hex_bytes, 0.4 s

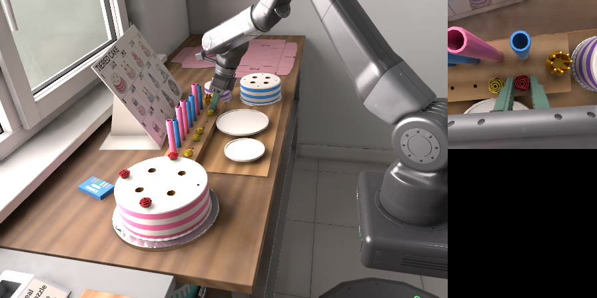R -66 563 1164, -33 94 7, 23 0 97, 24. Base. Camera 612, -3 53 84, 100 6 0

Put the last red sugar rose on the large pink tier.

8C47915AA800800800CE7800800800
